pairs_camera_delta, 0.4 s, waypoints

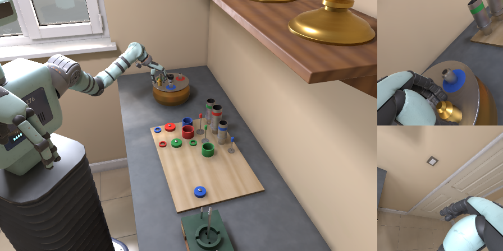R -237 33 423, 0 79 62, 91 26 -33, 81, tips 13 -10 103, 18 89 104, 3 90 105. L -158 -242 1570, 5 83 55, -99 13 -11, 34, tips 13 -16 105, 20 -63 106, 5 -62 106. Base. Camera 920, 0 -79 -62

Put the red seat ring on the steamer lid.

R: position x=+0 y=+0 z=+0 rotation rx=+0.1 ry=+0.0 rz=+0.0 | L: position x=+0 y=-14 z=-17 rotation rx=+0.0 ry=+0.4 rz=+0.4 grip=+1 thumb thumb_x=+0 thumb_y=+0 thumb_z=+0 index index_x=+0 index_y=+0 index_z=+0 middle middle_x=+1 middle_y=-1 middle_z=+0 | base forward=+0 left=+0 turn_left=+0.0
